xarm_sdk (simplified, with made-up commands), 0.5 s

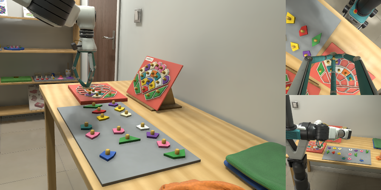R 532 -52 863, 0 0 -100, -8 100 0, 8, tips 0 -9 199, 9 6 199, -9 5 199. Base. Camera 193 -1096 1125, 50 82 -26, 86 -50 6
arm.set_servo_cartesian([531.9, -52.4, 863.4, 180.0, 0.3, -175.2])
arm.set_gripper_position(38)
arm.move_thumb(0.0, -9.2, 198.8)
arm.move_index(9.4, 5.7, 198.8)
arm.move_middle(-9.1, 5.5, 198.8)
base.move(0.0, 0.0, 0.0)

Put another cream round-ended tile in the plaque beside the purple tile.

arm.set_servo_cartesian([546.3, 22.5, 844.2, 179.8, 0.7, -159.7])
arm.set_gripper_position(0)
arm.move_thumb(0.0, 0.6, 195.4)
arm.move_index(-3.7, -1.9, 193.2)
arm.move_middle(4.0, -2.1, 193.3)
base.move(0.0, 0.1, 0.0)
